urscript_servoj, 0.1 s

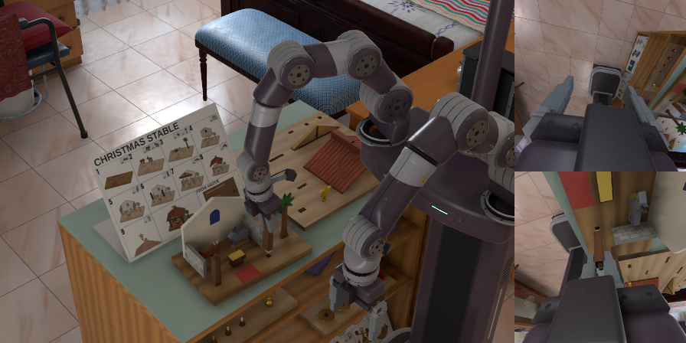R joints 21 34 40 93 -9 26 -7, 330 -309 137, -24 2 -97, -8 -100 0, 17. L joints -6 42 -2 95 0 44 6, 510 144 293, 0 0 -100, 0 -100 0, 94. Torso joints 829. Base. Camera 1380 829 1523, -52 -59 -62, -75 66 0
servoj([0.3668, 0.5995, 0.7049, 1.6185, -0.1634, 0.4562, -0.1296]) # right
rq_move(210) # right
servoj([-0.0979, 0.7375, -0.0288, 1.6626, 0.0003, 0.7696, 0.0974]) # left
rq_move(0) # left
set_torso([0.829])
set_base([0.000, 0.000, 0.0000])

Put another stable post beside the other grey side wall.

servoj([0.3652, 0.6245, 0.7122, 1.6021, -0.1679, 0.4406, -0.1229]) # right
rq_move(255) # right
set_base([0.000, 0.000, -0.0001])
